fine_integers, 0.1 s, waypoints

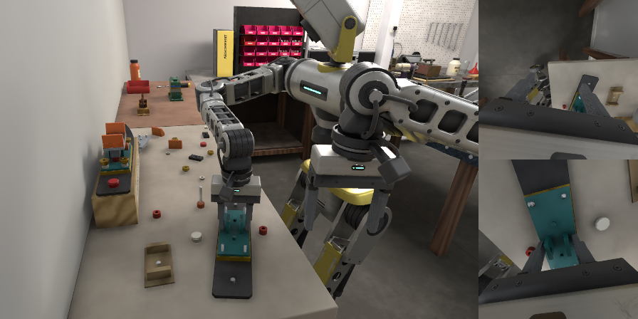R 386 118 43, 0 0 -100, 90 -43 0, 52. L 334 391 217, 0 0 -100, 90 -43 0, 88. Base. Camera 663 697 514, -40 -81 -42, -91 42 3
38614,11801,4328,-26522,-16829,-27,5199,33367,39124,21721,-26539,-16735,-18,8802,0,0,0

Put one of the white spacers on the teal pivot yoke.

38615,11800,4828,-26628,-16750,15,5199,33364,39124,21727,-26591,-16752,125,8802,-1,1,5
